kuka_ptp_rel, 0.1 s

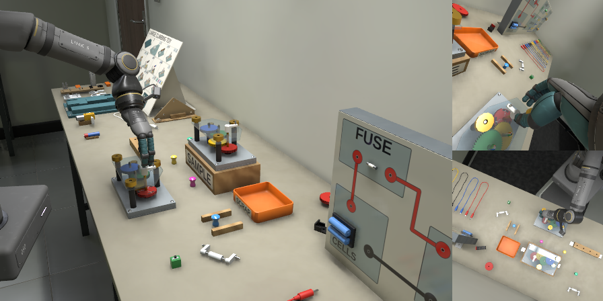R joints -10 10 17 107 -41 74 114, 446 67 916, -1 0 -100, 31 -95 0, 26, tips 13 20 104, 18 58 105, 4 59 105. Torso joints 443. Base. Camera 531 -839 1321, 10 91 -40, 99 -11 -1

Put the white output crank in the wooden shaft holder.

PTP_REL {A1 0.00, A2 -0.01, A3 -0.02, A4 0.13, A5 -0.02, A6 -0.10, A7 0.06}
GRIP(26.8)
